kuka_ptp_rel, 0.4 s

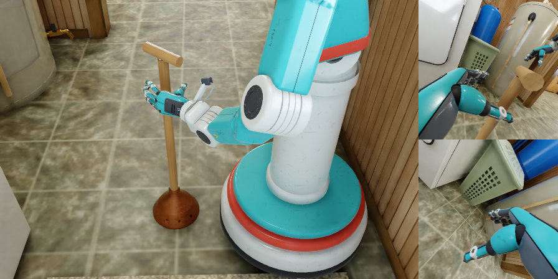R joints 47 27 1 88 27 -82 -2, 474 -259 581, 0 0 -100, 100 0 0, 63, tips 10 -8 81, 14 69 82, 3 70 83, -8 70 80, -19 69 68. L joints 32 36 -76 82 52 39 62, 324 5 487, 13 -99 -10, -98 -12 -13, 63, tips 10 8 81, 14 -69 82, 3 -70 83, -8 -70 80, -19 -69 68. Torso joints 52. Camera 254 739 986, -2 -75 -67, -100 3 0

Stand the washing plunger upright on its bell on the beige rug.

L: PTP_REL {A1 1.52, A2 -4.76, A3 -2.66, A4 -8.94, A5 -3.42, A6 9.52, A7 8.15}
